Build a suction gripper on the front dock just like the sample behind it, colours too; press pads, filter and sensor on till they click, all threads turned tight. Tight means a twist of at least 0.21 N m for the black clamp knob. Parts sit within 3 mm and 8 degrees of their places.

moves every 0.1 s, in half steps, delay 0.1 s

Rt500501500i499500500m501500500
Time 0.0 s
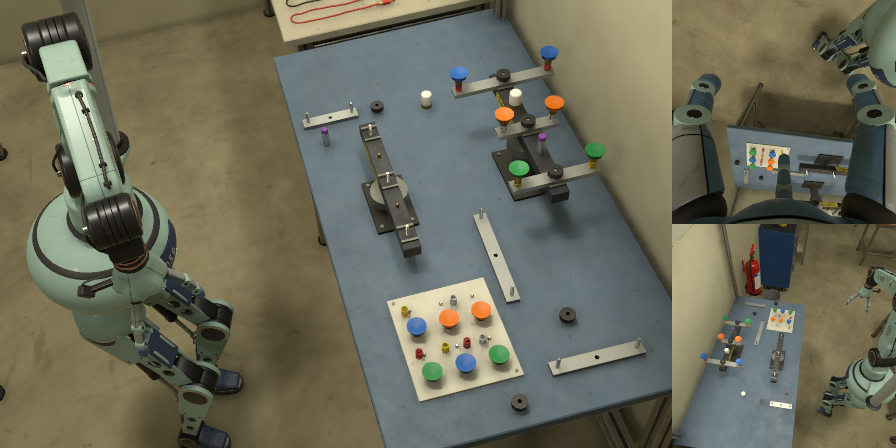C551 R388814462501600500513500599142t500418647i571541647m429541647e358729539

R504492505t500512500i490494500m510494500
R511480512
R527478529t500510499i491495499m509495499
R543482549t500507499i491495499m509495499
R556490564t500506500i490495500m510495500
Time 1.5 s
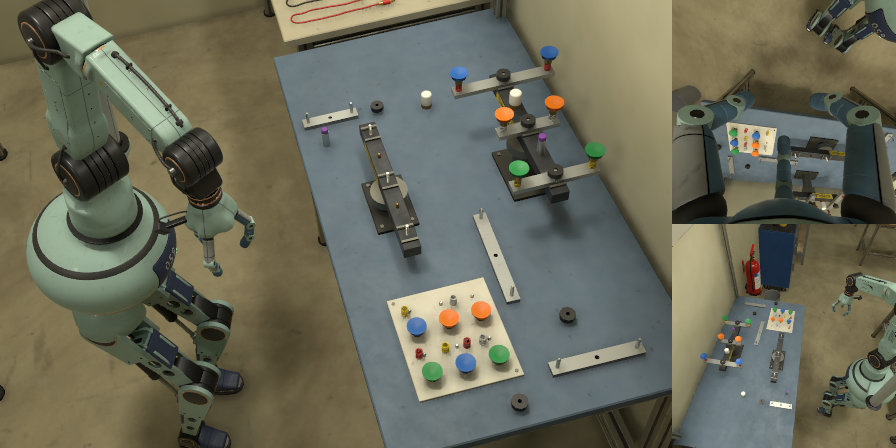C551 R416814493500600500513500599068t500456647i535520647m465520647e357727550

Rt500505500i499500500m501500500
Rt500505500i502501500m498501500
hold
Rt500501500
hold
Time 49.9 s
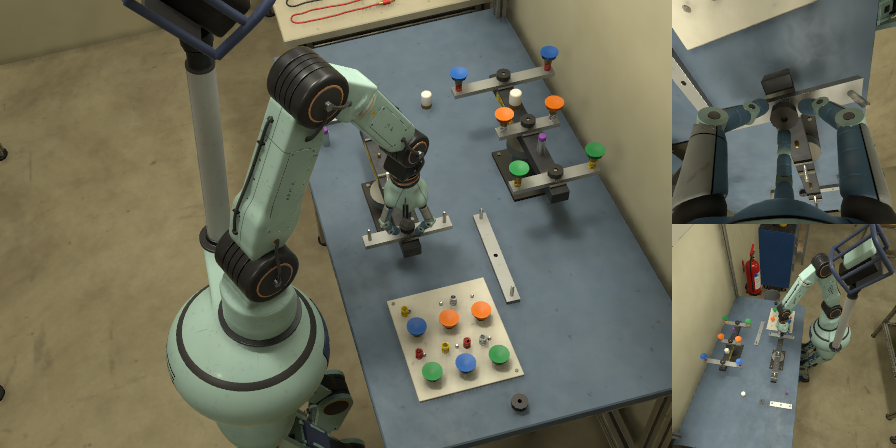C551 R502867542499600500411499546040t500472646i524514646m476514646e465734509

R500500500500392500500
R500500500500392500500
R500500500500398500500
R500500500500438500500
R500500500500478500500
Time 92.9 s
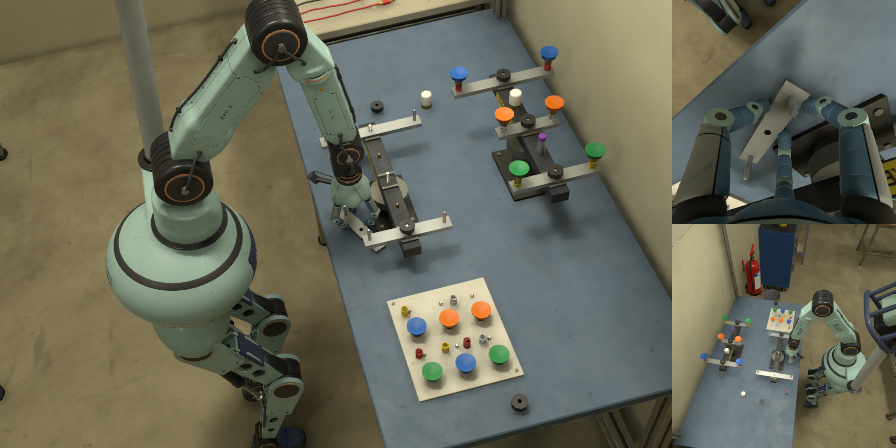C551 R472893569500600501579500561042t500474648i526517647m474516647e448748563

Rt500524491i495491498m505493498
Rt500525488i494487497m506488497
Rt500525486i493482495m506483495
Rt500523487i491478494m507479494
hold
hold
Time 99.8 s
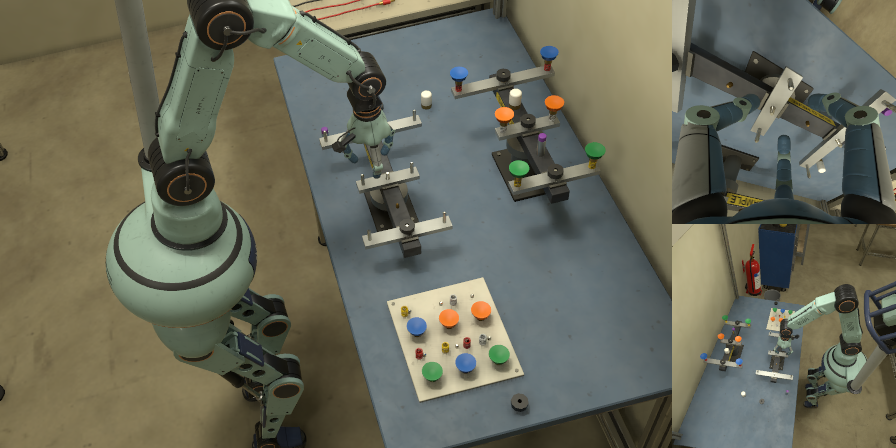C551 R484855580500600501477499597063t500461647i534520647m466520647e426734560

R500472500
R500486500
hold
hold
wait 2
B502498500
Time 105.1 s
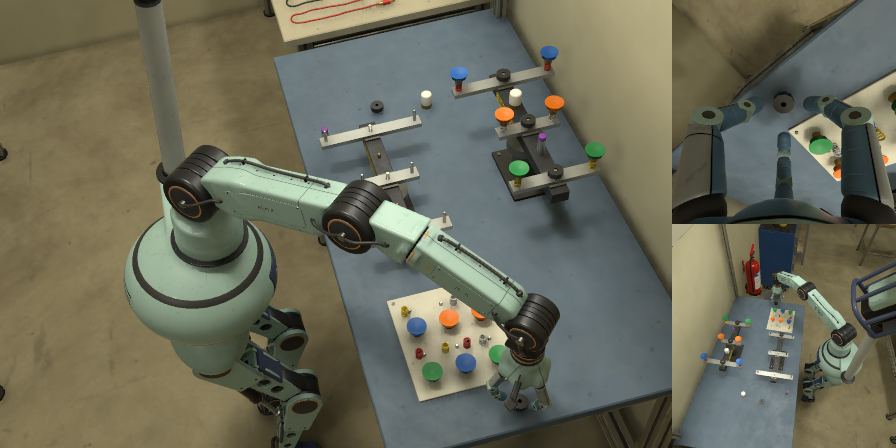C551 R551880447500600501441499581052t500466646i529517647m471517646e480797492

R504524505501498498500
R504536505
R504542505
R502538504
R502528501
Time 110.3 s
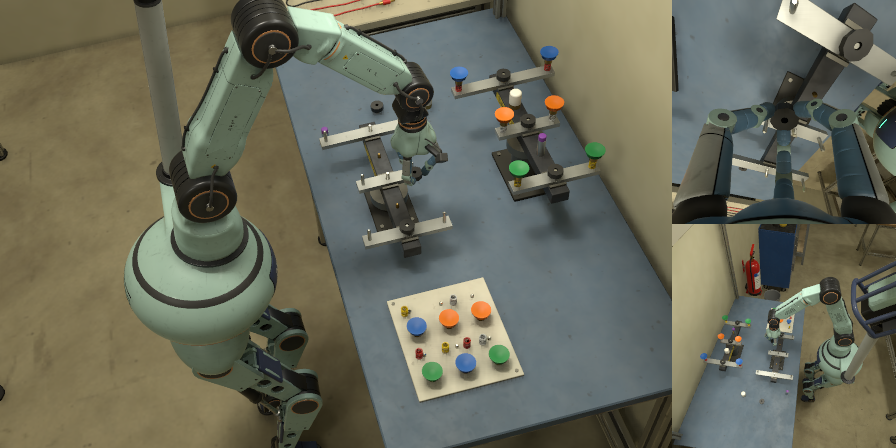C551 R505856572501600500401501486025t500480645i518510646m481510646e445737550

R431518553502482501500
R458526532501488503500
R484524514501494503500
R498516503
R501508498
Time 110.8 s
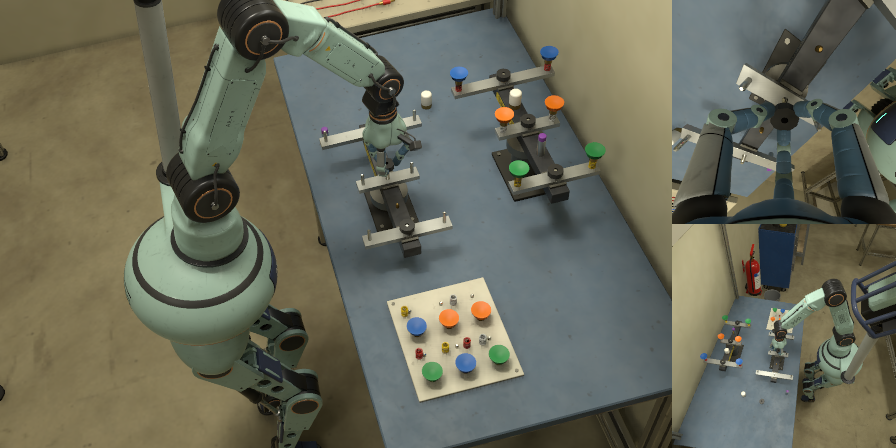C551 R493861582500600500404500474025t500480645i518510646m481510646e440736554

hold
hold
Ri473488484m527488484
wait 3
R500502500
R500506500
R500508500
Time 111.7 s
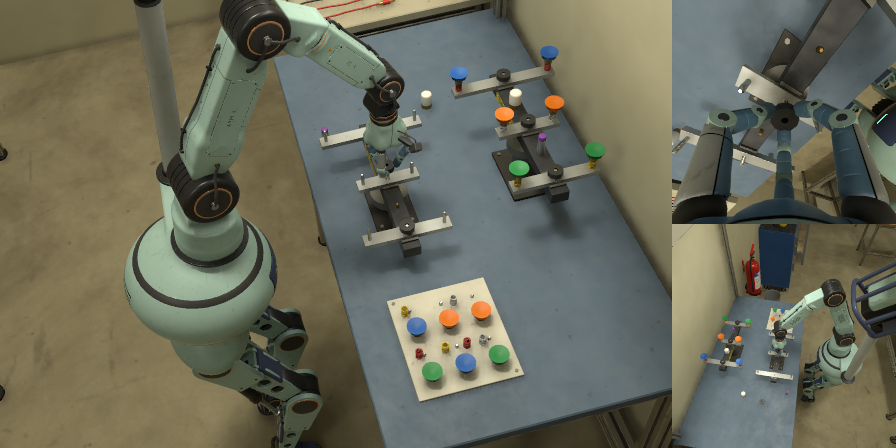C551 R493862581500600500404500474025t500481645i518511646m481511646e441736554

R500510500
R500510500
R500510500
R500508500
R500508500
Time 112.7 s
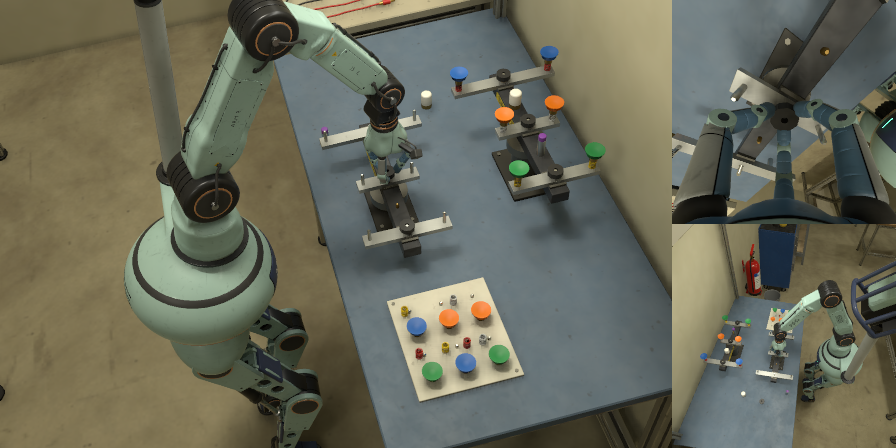C551 R493867581500600500403500474025t500481645i518510646m481511646e444738556

R500500500
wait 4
Rt500518491i472488484m528489484
R497500501501522498500
R498500499501564498500
R498502499500592500500
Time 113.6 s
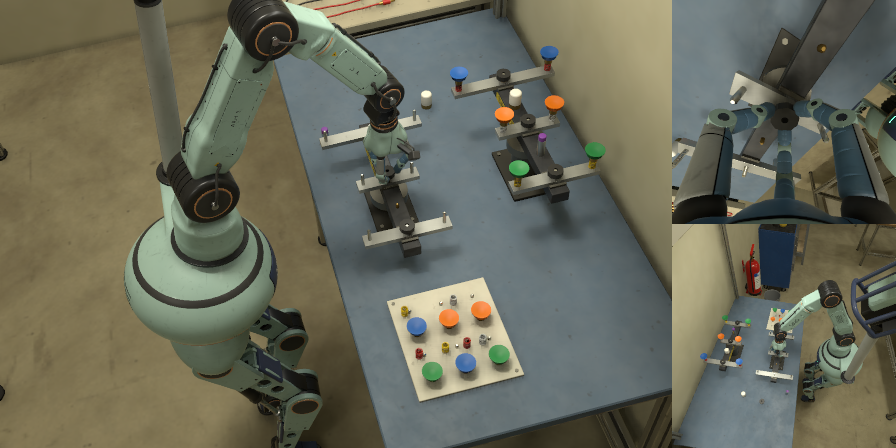C551 R493867581500600501401501486025t500480645i519510646m482511646e444738556

R498502499502604501500
R498500499502606501500
R497500501500604500500
R497502501500604500500i471489483m527487484
R497500501500604500500
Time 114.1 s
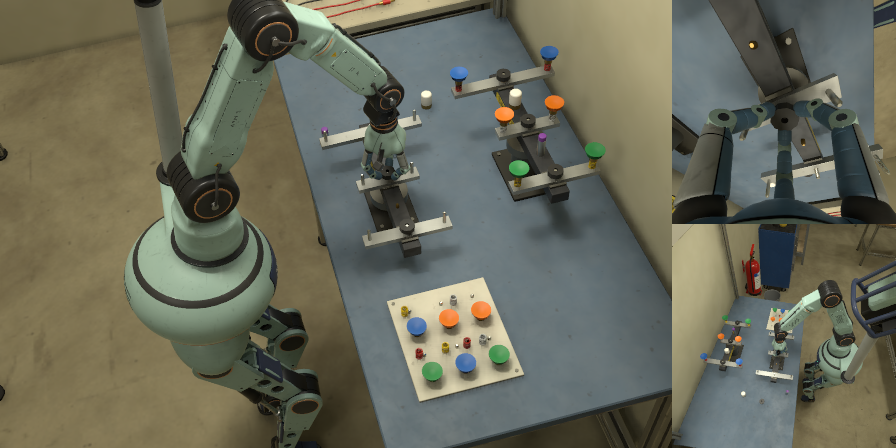C551 R493867581500600500432500573025t500480645i519510646m482511646e444738556

R499500502500604500500
R499502502502602501500
R499500502502602501500
R499500502500604500500
R499502502500604500500
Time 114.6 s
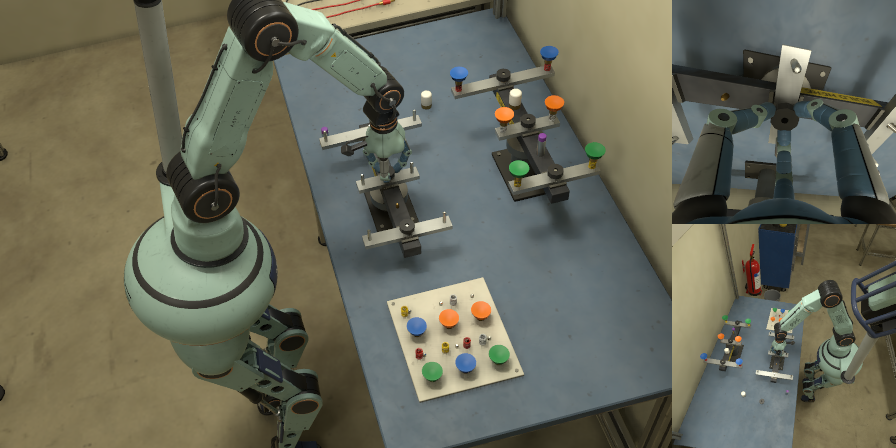C551 R492867581500600501523499597025t500481645i518511646m481511646e444738555

R499500502500602500500
R501500503500604500500
R501502503500606500500
R502500501503604499500
R502500501503602499500
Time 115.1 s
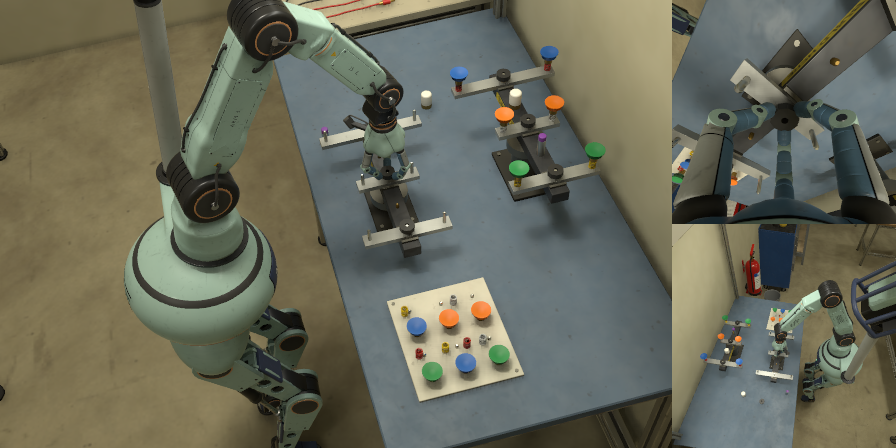C551 R492867581500600500593500536025t500481645i518511646m481511646e444738556

R502502501500604500500
R502502501500604500500
R502500501502604501500
R500500500502604501500
R500502500500604500500
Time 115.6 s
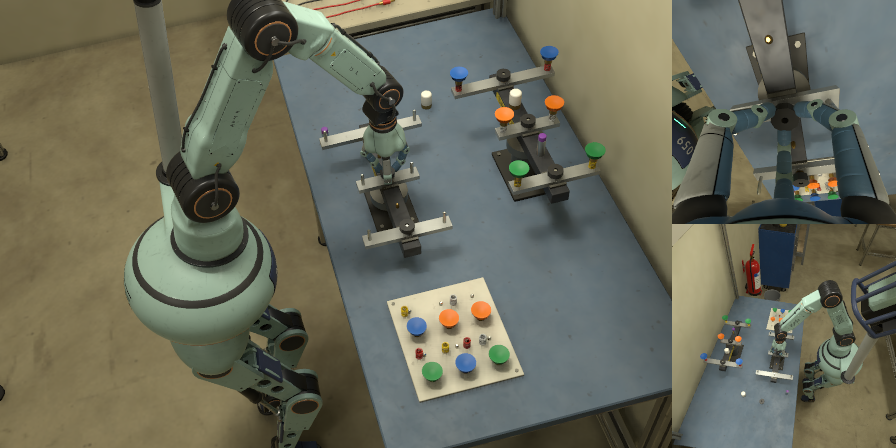C551 R492867582500600501582500443025t500481645i518511646m481511646e444738556

R500502500500604500500
R501500498502604501500
R501500498502602501500
R500502500500602500500
R500502500500604500500
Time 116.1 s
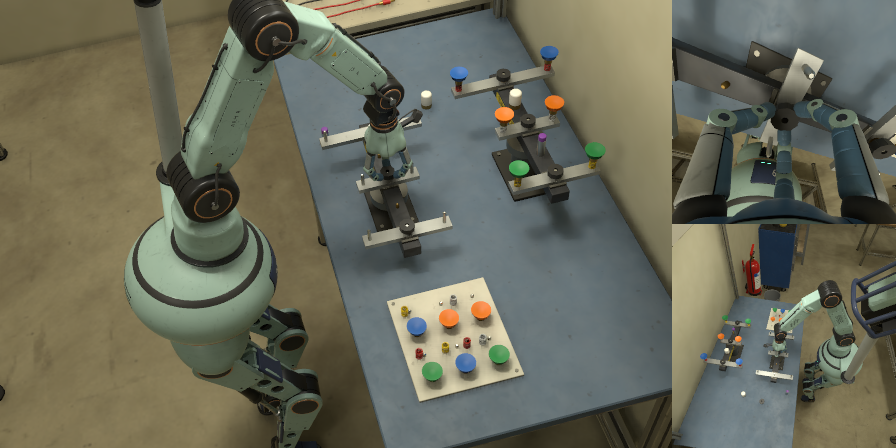C551 R493867582500600501499501400025t500481645i518511646m482511646e444738556

R498500499500604500500i471489484m528488484
R498500499500604500500
R498502499500580500500
R498502499500540500500
hold
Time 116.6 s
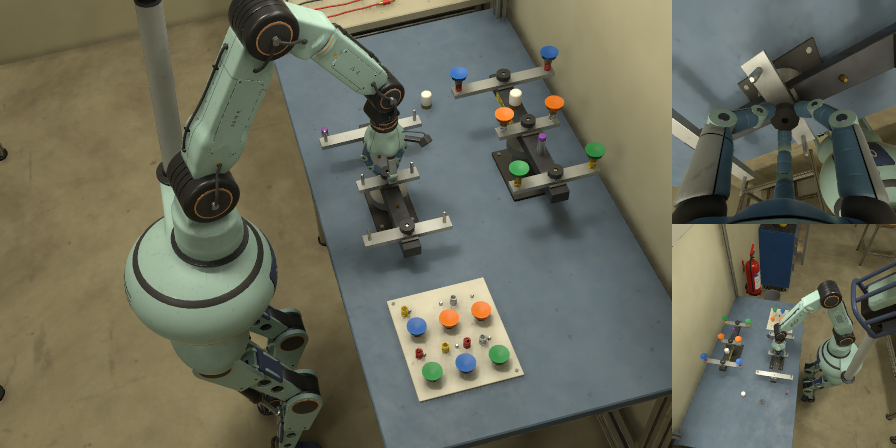C551 R493867582500600500425500434025t500481645i518511646m482511646e444738556

hold
Rt500513494i478491489m522490489
R497500498500496500500t500504498i492497497m508496497
R497502498500488500500t500499500i501500500m499500500
R497502498500476500500t500497500i503502500m498502500
R498502499500442500500t500496500i504503500m496504500
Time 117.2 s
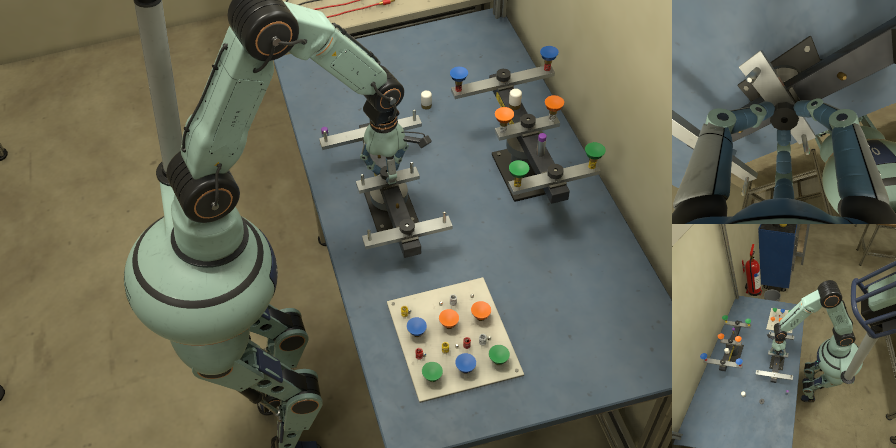C551 R493867581500600500426500432028t500479646i519511647m480511646e444738556

R498502499500408500500
R500500500500392500500m498502500
R500498500500390500500
R500500500500390500500t500499500i501501500
R500500500500392500500t500498500m499500500
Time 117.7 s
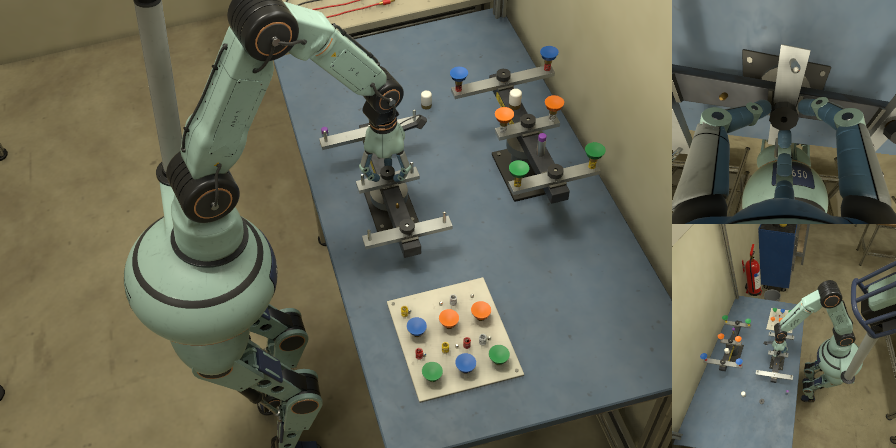C551 R492867581500600500498500400037t500475646i523514647m477514646e444738556

R500500500500392500500i501500500
R500500500500392500500t500498501
R500500500500390500500
R500500500500390500500
R502500501498390499500
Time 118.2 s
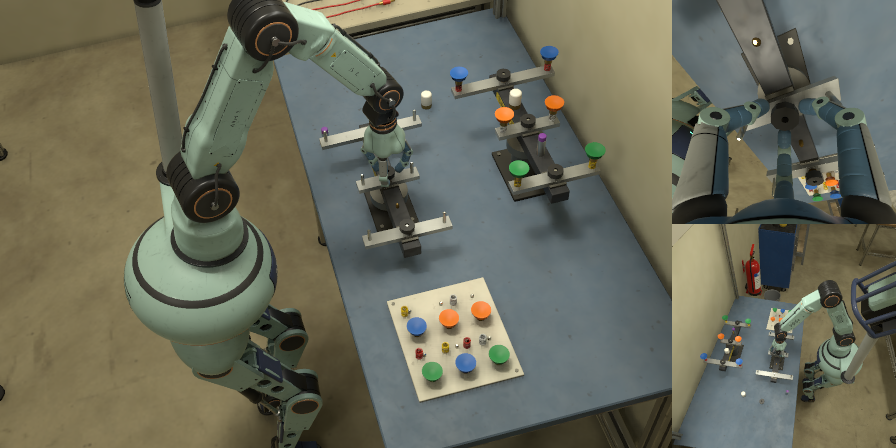C551 R492867581500600501584500446040t500472647i524514647m476514646e444738556

R502500501498390499500
R500500500500392500500
R500500500500394500500
R500500500500392500500
R500500500498390499500
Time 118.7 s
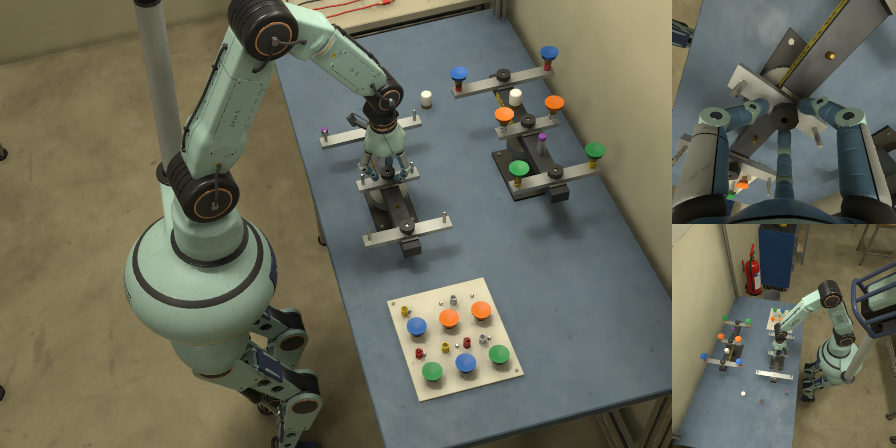C551 R493867581500600501590499544040t500472647i524514647m476514646e444738556

R500500500498390499500
R500500500500390500500
R500500500499392502500
R500500500498392499500
R500500500498392499500
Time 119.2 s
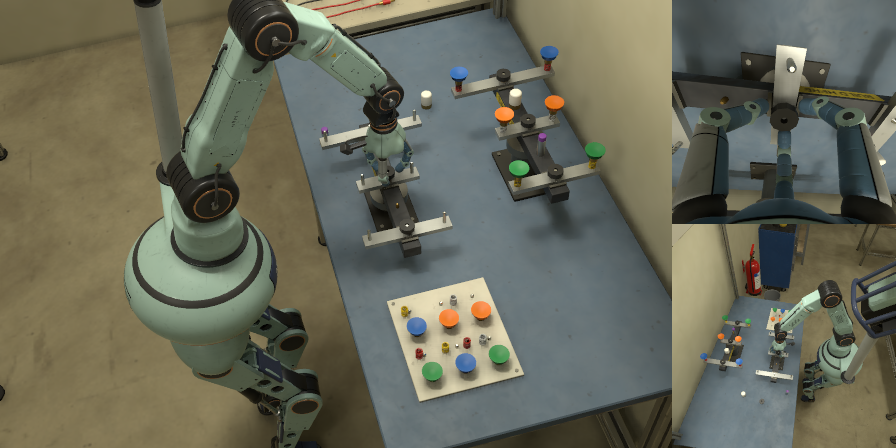C551 R493867581500600501508499600040t500472647i524514647m476514646e444738556

R500500500498390499500
R500500500500390500500
R500500500500392500500
R500500500500390500500
R500500500500390500500
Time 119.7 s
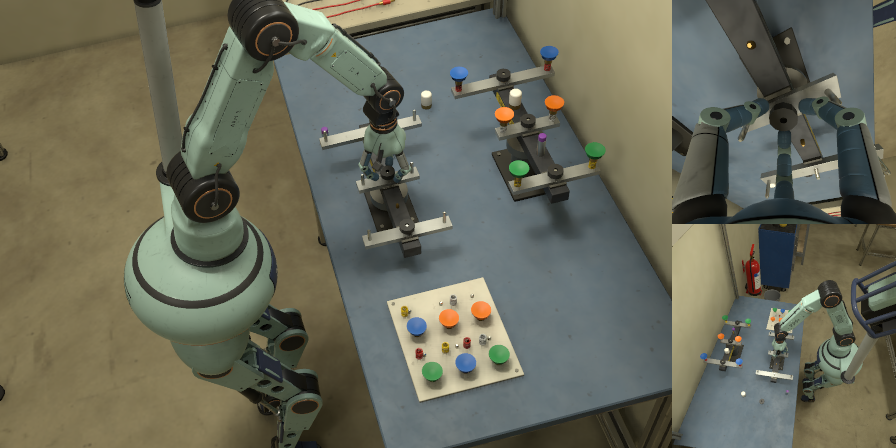C551 R493867581500600501419500559040t500472647i524514647m476514646e444738556

R500500500498390499500
R500500500498398499500
R500500500500436500500
hold
R500502500500496500500
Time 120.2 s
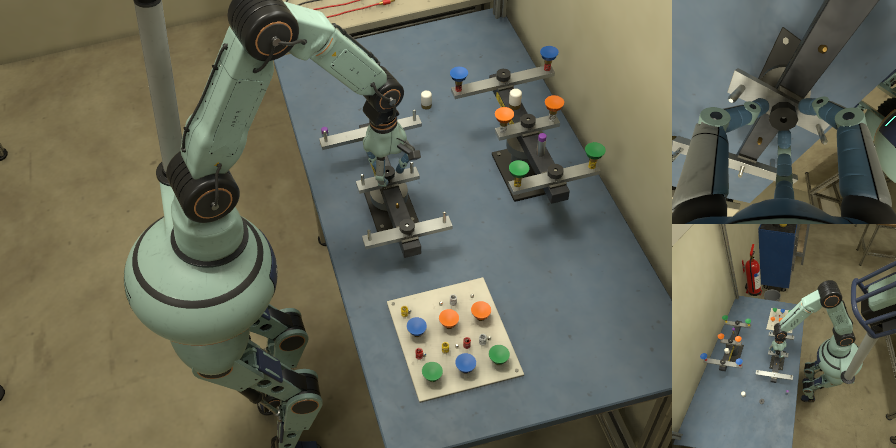C551 R493867581500600500403500474040t500472647i524514647m476514646e444738556

hold
Rt500506500i496498500m504497500
hold
Rt500506500i496498500
Ri495497500m504497500
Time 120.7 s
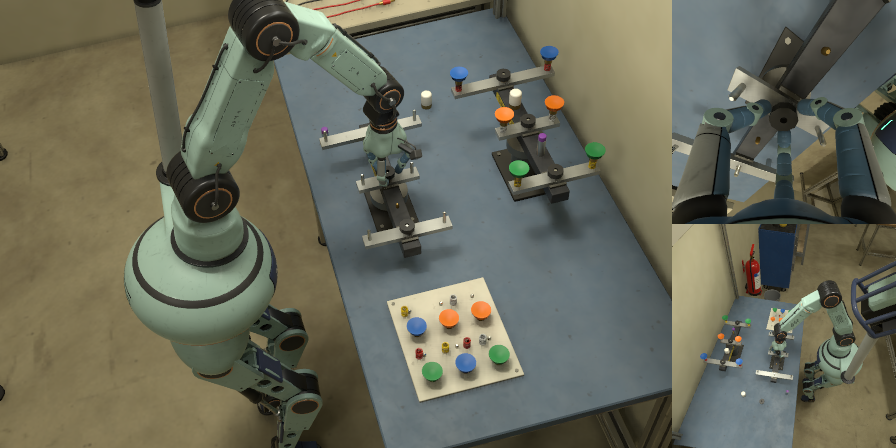C551 R493867581500600500404500472033t500476647i522513647m479513646e444738556

Rt500500499m504498500
Rt500502499i499500500m501500500
Rt500510496i490494495m510494495
R500500500t500519492i480489489m519489489
R500500500500508500500t500524488i474485483m526485483
R498498499500544500500
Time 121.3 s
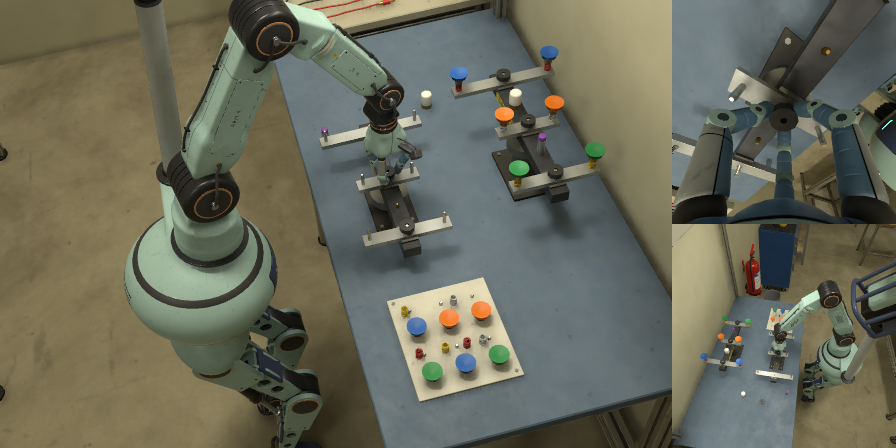C551 R493867581500600500404500473026t500479646i518510646m482511646e444738556

R498498499500582500500t500522489m524484484
R498498499500600500500
R498498499502604501500
R500498500502604501500
R500498500500604500500
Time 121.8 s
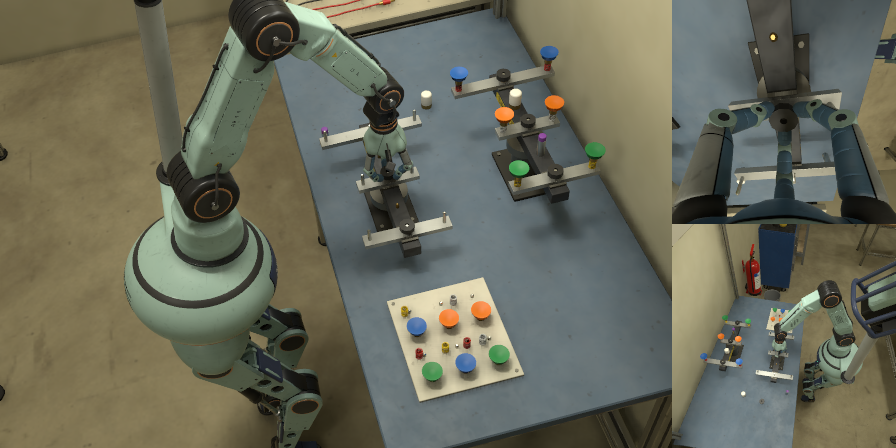C551 R493868581500600501414500550026t500479646i517510646m482512646e444738556

R500498500500604500500
R500498500500602500500
R500498500500604500500
R500498500502604501500t500521489m524483484
R498498499502606501500
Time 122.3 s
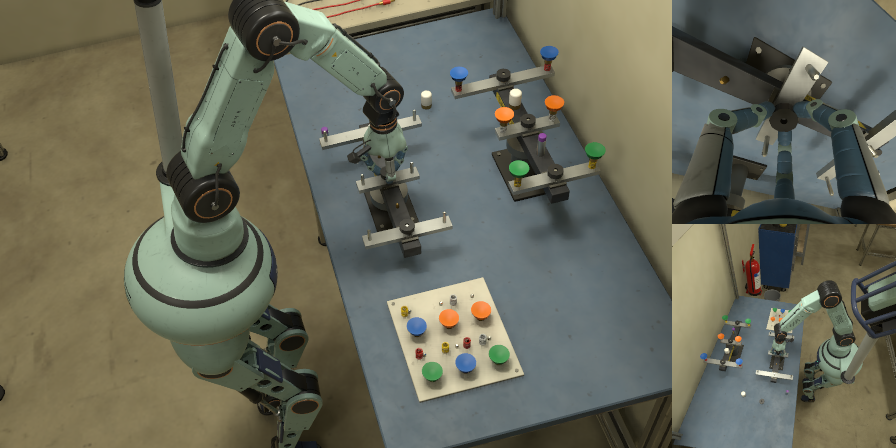C551 R493868581500600500492500600026t500479646i518510646m482512646e444738556

R498498499500606500500
R500498500500602500500
R500498500502602501500
R498498499502604501500m523482484
R498498499500604500500
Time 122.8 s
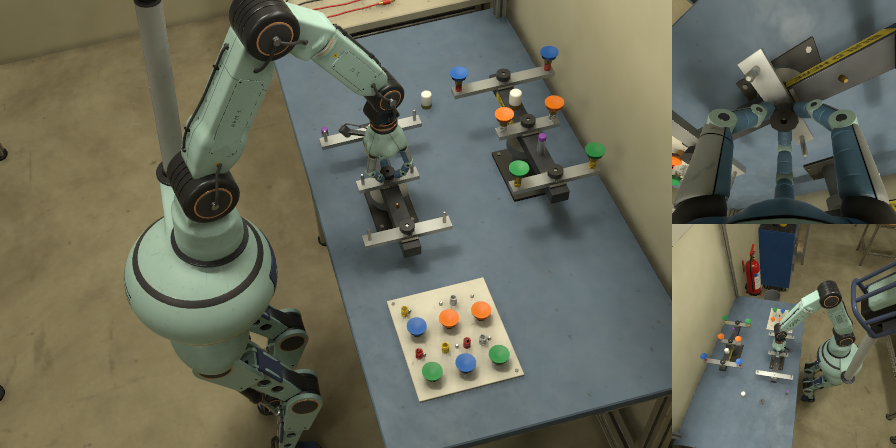C551 R493868581500600501579500562026t500480646i518510646m482512646e445738556

R498498499500604500500
R498498499500602500500
R498498499500604500500
R498498499501602498500
R498498499501602498500
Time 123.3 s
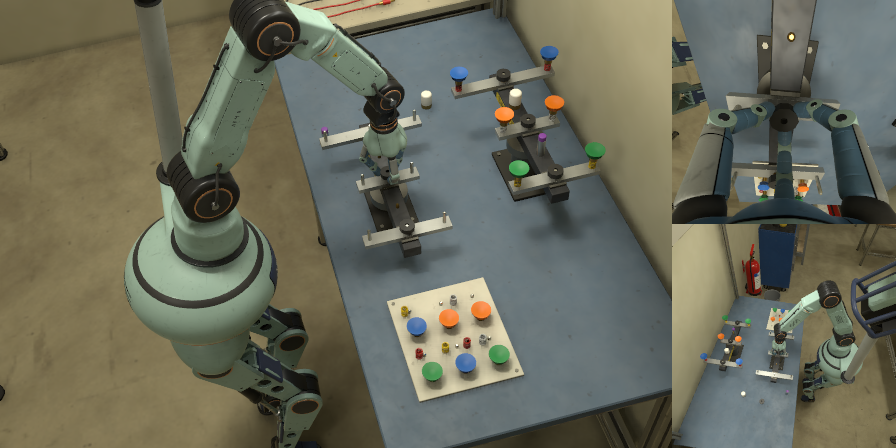C551 R493868581500600500595500469026t500480646i517511646m482511646e445738556

R498498499500602500500
R498498499502604501500
R498498499502604501500
R498498499500604500500
R498498499500604500500
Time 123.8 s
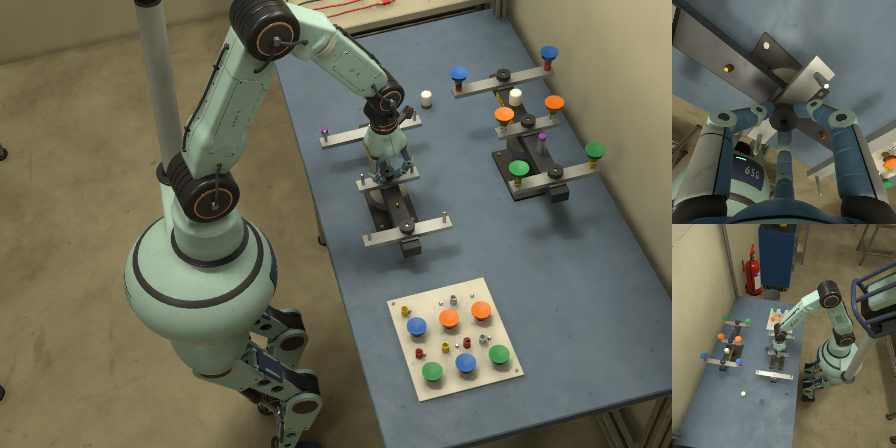C551 R493868581500600501528501404026t500479646i518510646m482511646e445738556

R498498499500604500500
R498498499500604500500
R497498501500602500500m523481484
R497498501500598500500
R498498499500560500500
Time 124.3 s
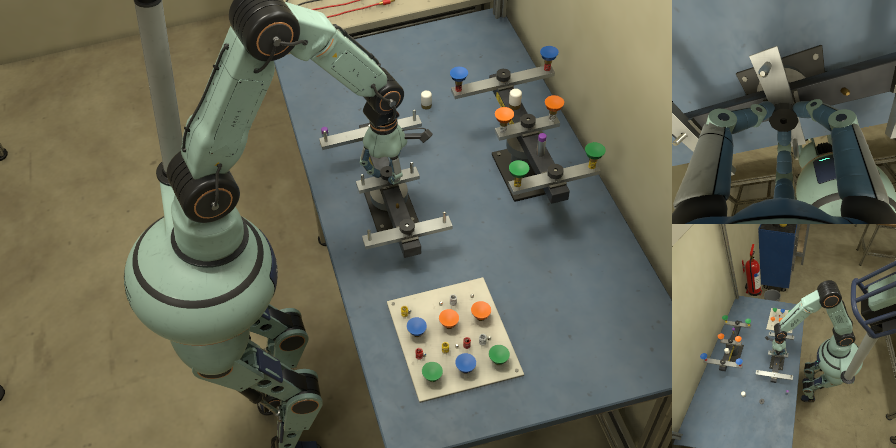C551 R493868581500600501437501422026t500479646i518510646m482511646e445738556

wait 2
R499498502500500500500
hold
Rt500516493i481489489m518486489
Rt500506498i493496497m506495497
R499498502500496500500t500499500i501500500m499500500
R499498502500490500500t500497500i503501500m497501500
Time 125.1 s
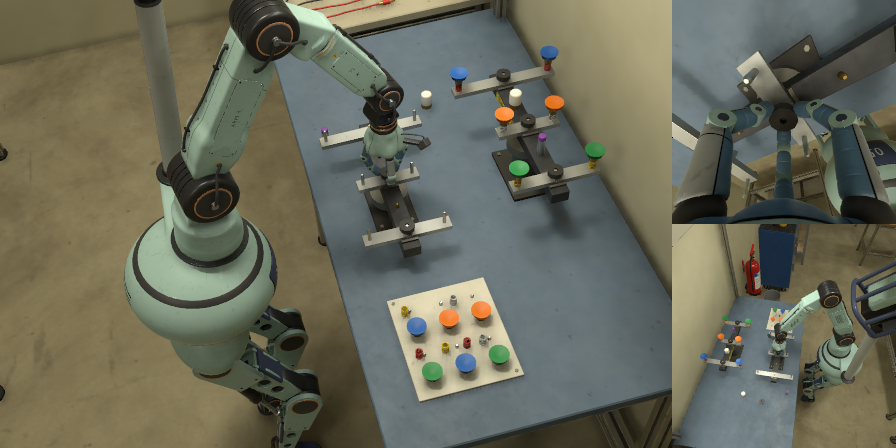C551 R493868581500600501424501435027t500478647i518511646m481511646e445738556

R499498502500476500500t500495500i504502500m496502500
R499500502500442500500
R500500500500410500500
R502500501498394499500
R502500501498392499500
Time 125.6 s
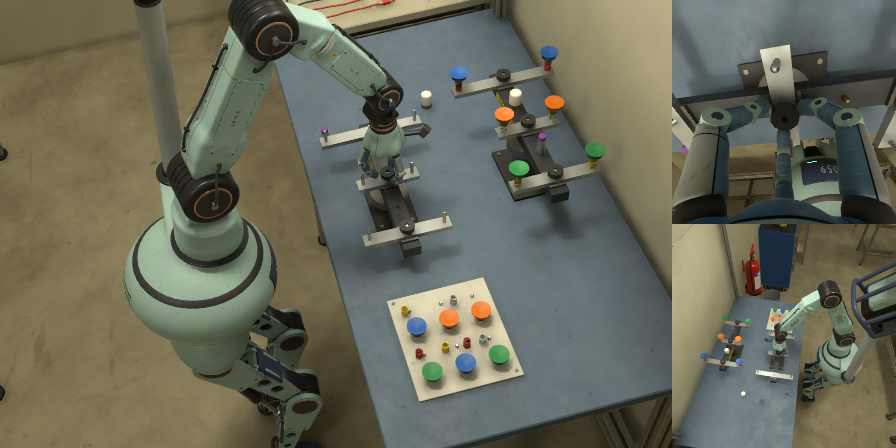C551 R492868581500600501466501406037t500473647i522513646m477513646e444738556

R500500500500390500500i501501500
R500500500500392500500m499501500
R501500498500392500500i501501500
R500500500500392500500
R500500500498390499500t500499500i501500500
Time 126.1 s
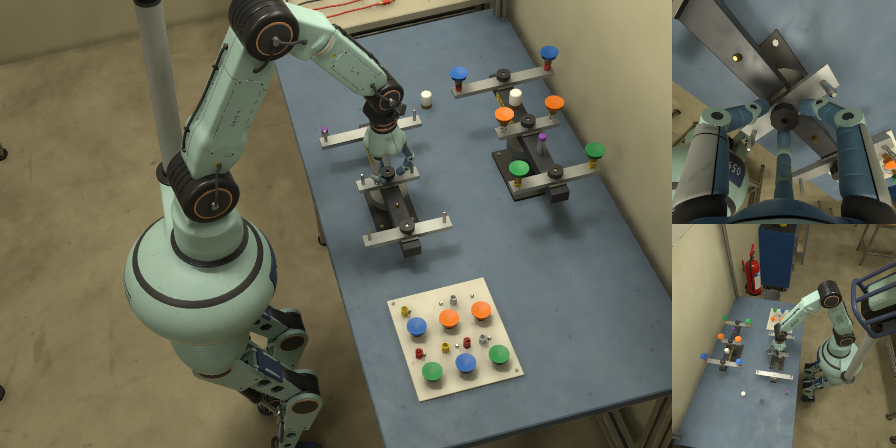C551 R493868581500600501564500423039t500473647i523514646m476514646e444738556

R500500500498392499500
R500500500500390500500
R500498500500394500500
R500498500498390499500
R500500500498390499500
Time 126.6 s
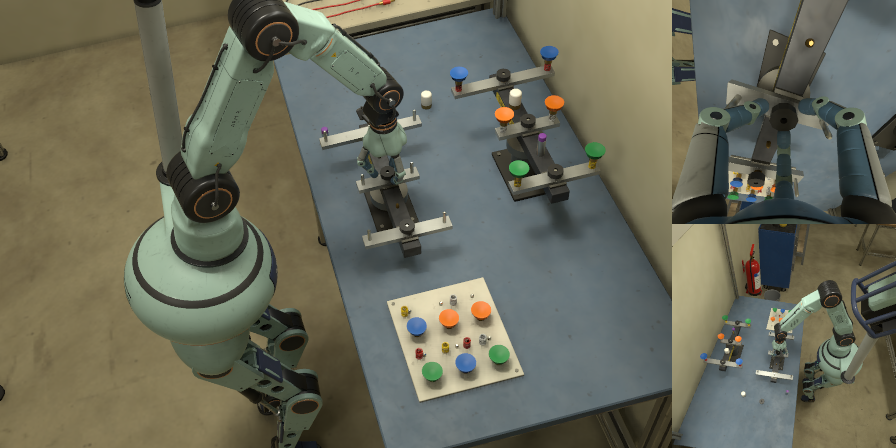C551 R493867582501600501599499514040t500472647i524514647m476514646e444738556

R500500500499392502500
R500500500499392502500
R500500500500392500500
R500500500498392499500
R500500500498392499500
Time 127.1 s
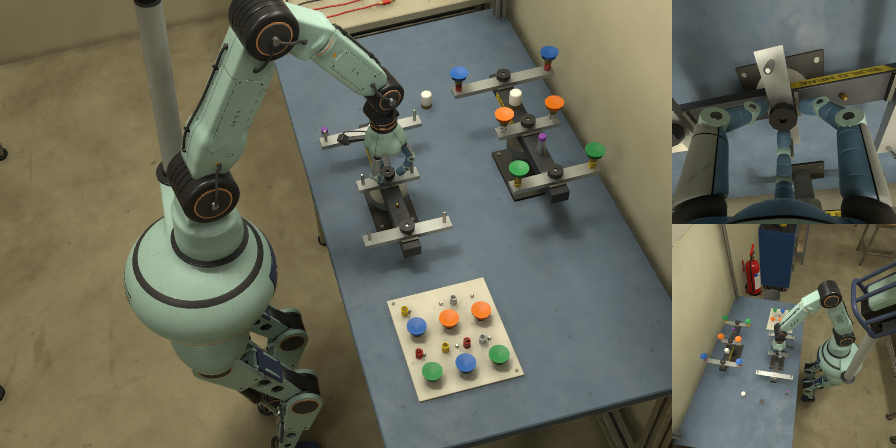C551 R492867581500600501539499592040t500472647i524514647m476514646e444738556

R500500500500390500500
R500500500500390500500
R500500500500392500500
R500500500498392499500
R500500500498392499500
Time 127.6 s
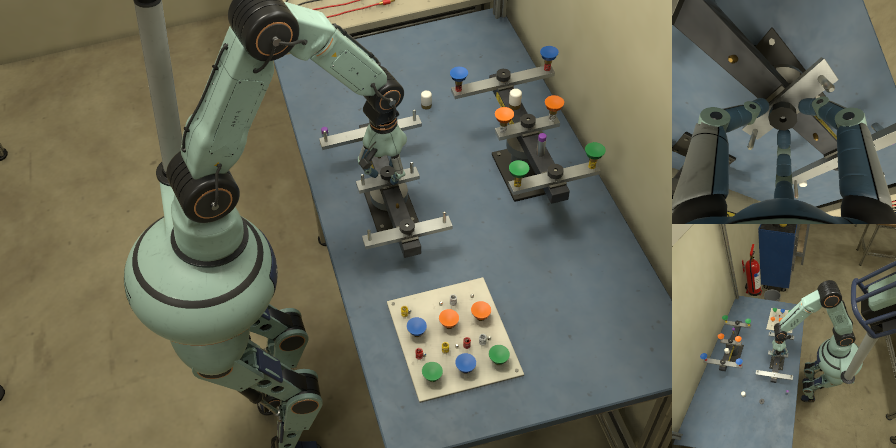C551 R492867582500600501442499581040t500472647i524514647m476514646e444738556

R500500500500390500500
R500500500500392500500
R500498500500392500500
R500498500500398500500
R500500500500436500500
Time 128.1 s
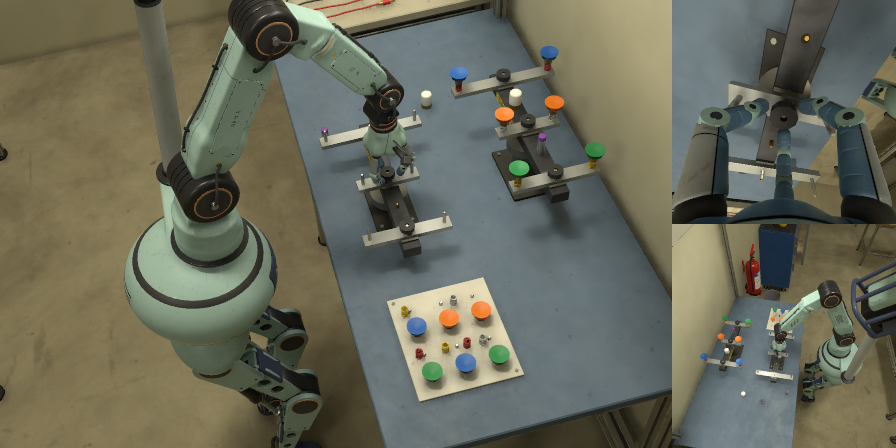C551 R492867582500600501400500493040t500472647i524514647m476514646e444738556

R500500500500478500500
R500500500
hold
Rt500506500i496498500m504498500
hold
Rt500506500i496498500
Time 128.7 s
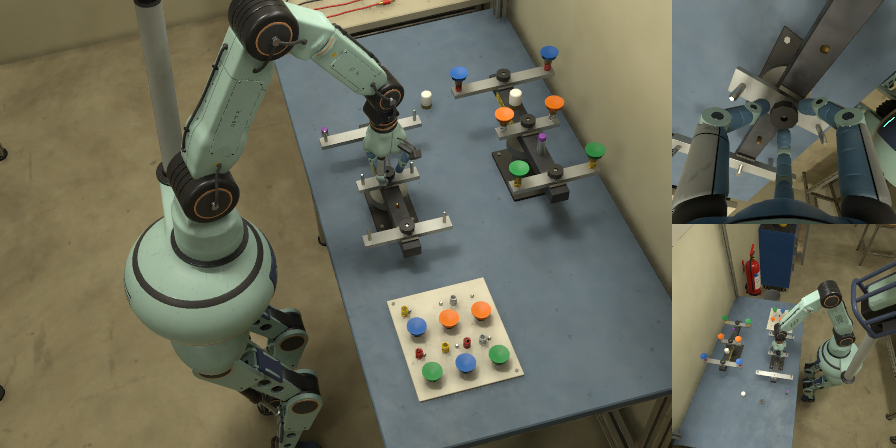C551 R492867582500600501403500474036t500475647i523513647m477513646e444738556

Rt500501500i496498500m504498500
Ri496498500m504498500
Ri500500499
Rt500503499i498499499m501500500
Rt500511496i488493495m510494496
Rt500517492i480489490m517490490
Rt500517492i480488489m518489489
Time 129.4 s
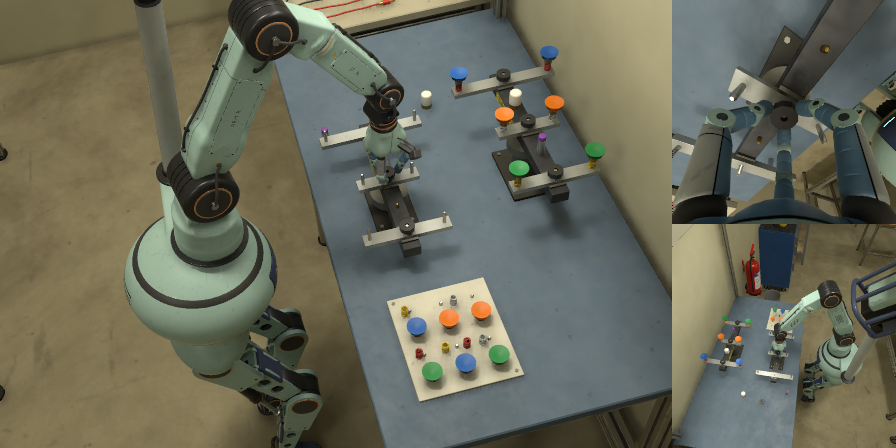C551 R493867582500600501403500475028t500477647i520511647m482511647e444738556

R500500500500508500500t500516493m517490490
R500500500500546500500
R500500500500588500500
R500500500500606500500t500516493i480487489m518489490
R498500499500610500500t500519491i477486486m520488487
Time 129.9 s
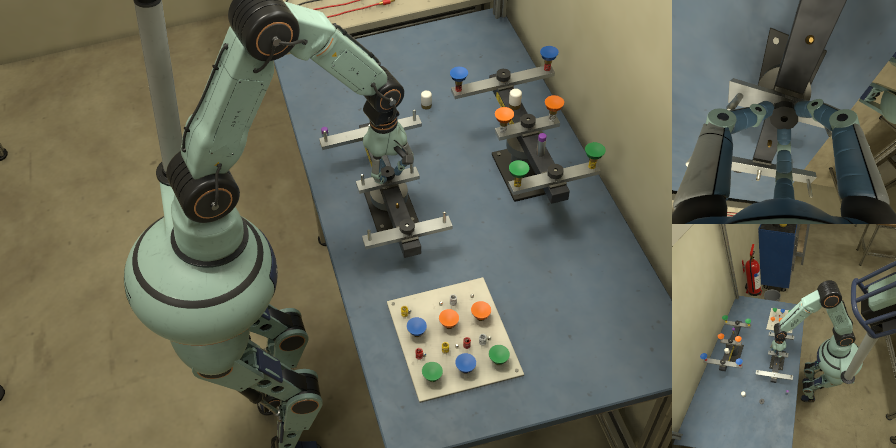C551 R493867582500600501400500508026t500478646i519511646m483510646e444738556

R498500499500612500500t500521490i475485485m523487486
R498500499500612500500t500522489i474484483m524487484
R498500499502610501500i475484484
R498498499502610501500
R498498499500610500500
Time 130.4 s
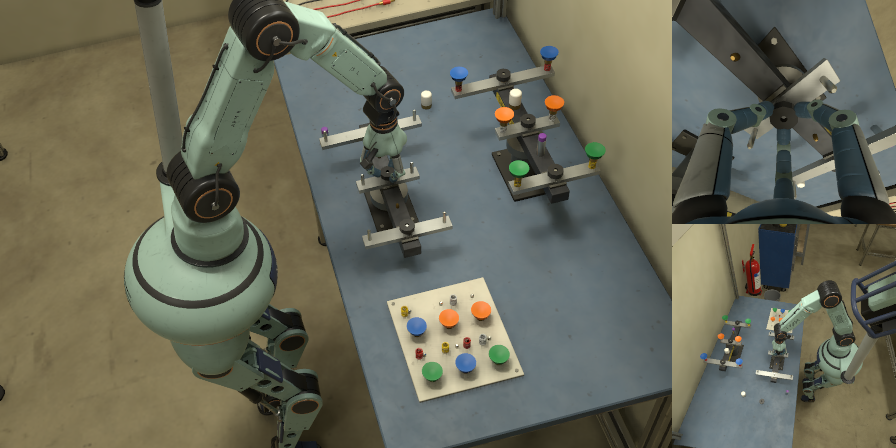C551 R493867582500600501457500590025t500479646i518511646m483510646e444738556

R497500501500610500500
R497500501502612501500
R497498501502612501500
R497500501500610500500
R497500501500610500500
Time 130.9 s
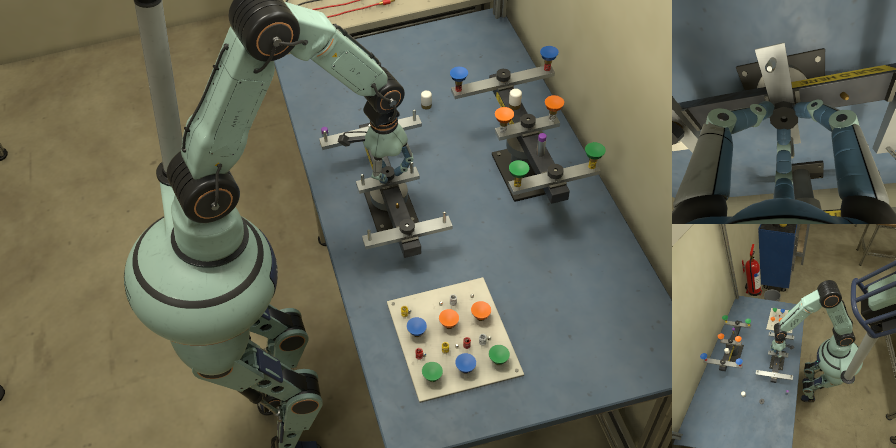C551 R493867581500600501556499583025t500479646i518511646m483510646e444738556

R497498501502610501500
R499500502502612501500i476482484m525487484
R498500503500612500500
R498498503500610500500
R499498502501612498500
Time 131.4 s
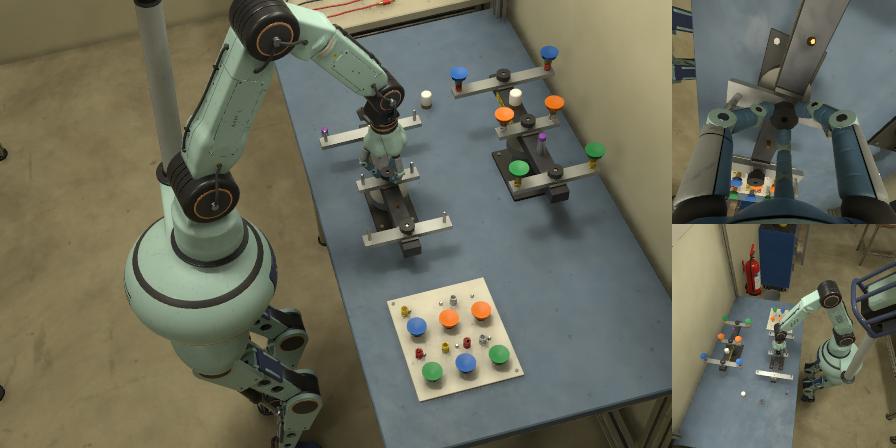C551 R493868581500600500600500494025t500479646i518511646m483510646e445738556

R501500503501612498500
R501500503502610501500
R501498503502612501500
R501500503500610500500
R501500503500610500500
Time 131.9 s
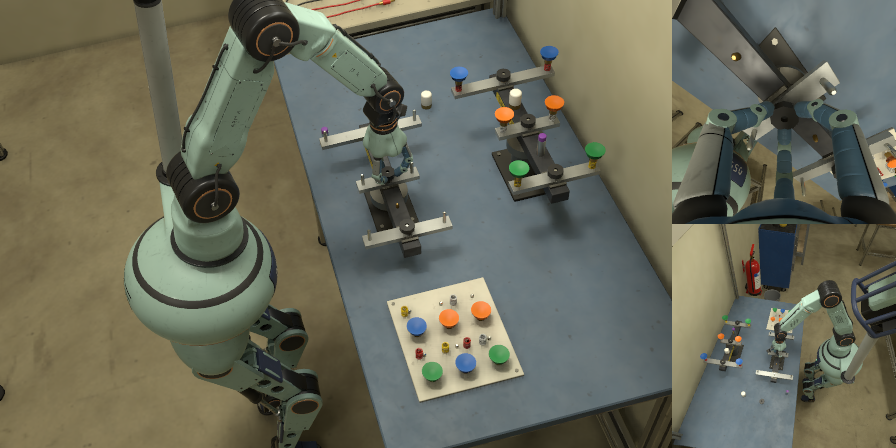C551 R492868581500600501544501410025t500479646i518511646m483510646e444738556

R501498503500612500500
R502500501500610500500
R502500501500610500500
R502498501500604500500
R500500500500564500500
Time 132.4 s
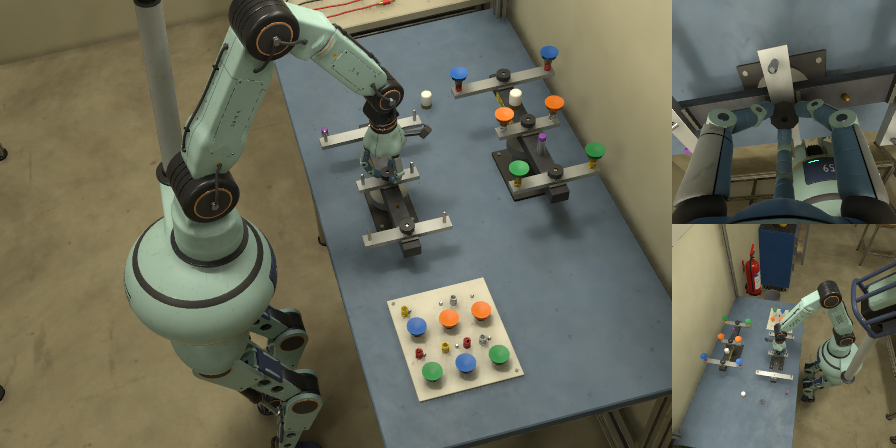C551 R492868581500600500445500416025t500479646i518511646m483511646e445738556

R500500500501522498500
Rt500518491i478484486m521488487
R500498500500500500500t500514494i482486490m517490491
hold
Rt500511495i486490492m513493493
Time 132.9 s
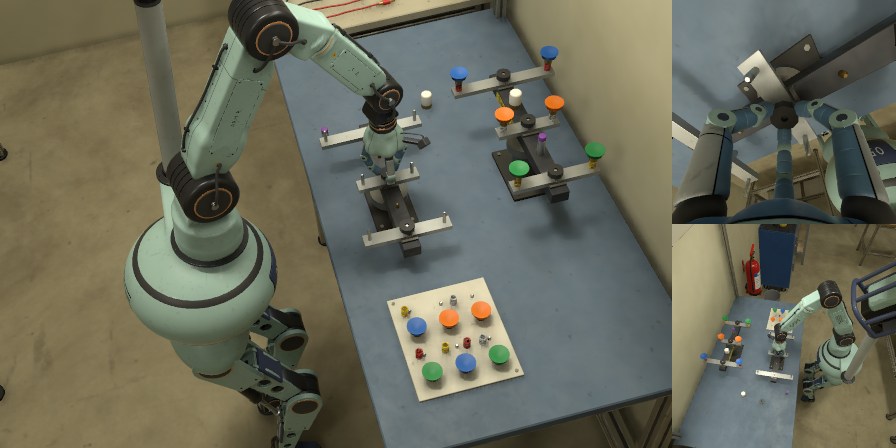C551 R492868582500600500424501435026t500479646i519511647m483510646e444738556

R503500499t500504499i495496498m505497498
R503500499500498500500t500499500i501501500m499501500
R503500499500490500500t500497500i502501500m498501500
R501500498500476500500t500495500i504502500m496502500
R501500498500442500500t500495500i505502500m495502500
R500500500500410500500t500497500m495503500
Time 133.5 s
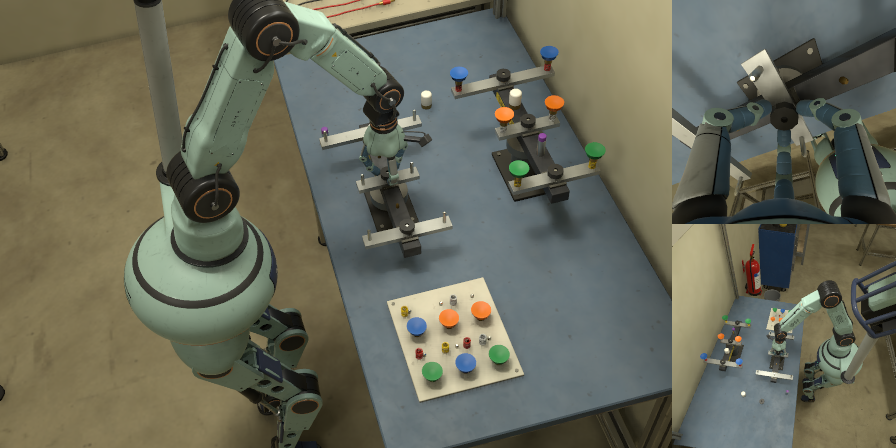C551 R493867581501600500434501425034t500474647i522513647m479512646e444738556

R500500500500394500500i502501500m497502501
R500500500500392500500
R500500500500392500500
R500500500498392499500
R500500500498390499500
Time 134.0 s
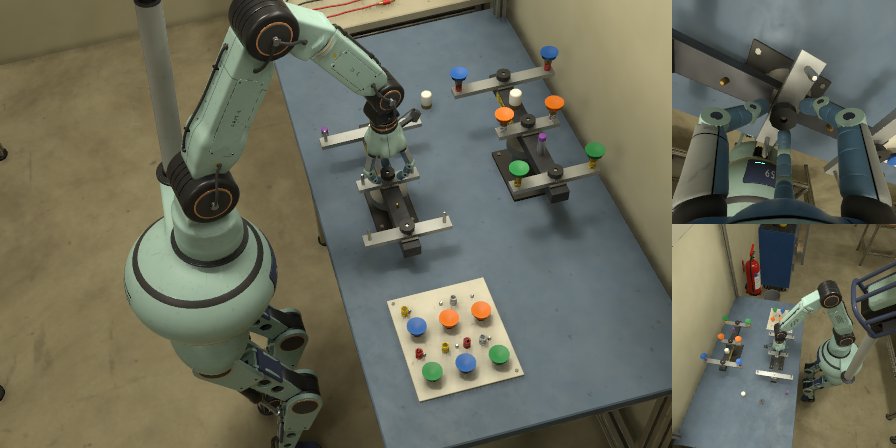C551 R493867581500600501526501404041t500472647i524514647m475515647e444738556

R500500500500388500500
R500500500500390500500
R500500500500390500500
R500500500499392502500
R500502500498392499500
